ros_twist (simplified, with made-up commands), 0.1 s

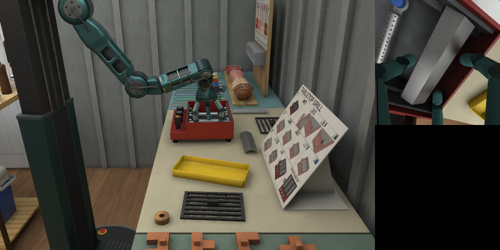R 521 185 90, 11 -7 -99, 17 -98 9, 82, tips 0 -48 152, 42 24 152, -45 26 152. Base. Camera 717 -1117 627, -20 90 -39, 98 21 -3

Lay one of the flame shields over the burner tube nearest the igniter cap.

twist: {linear: {x: -0.003, y: 0.044, z: 0.163}, angular: {x: 0.16, y: 0.13, z: -0.24}}
gripper: {position: 0.085}
thumb: {thumb_x: 0.000, thumb_y: 0.000, thumb_z: 0.000}
index: {index_x: 0.000, index_y: 0.000, index_z: 0.000}
middle: {middle_x: 0.000, middle_y: 0.000, middle_z: 0.000}
cmd_vel: {linear: {x: -0.001, y: 0.000}, angular: {z: -0.01}}
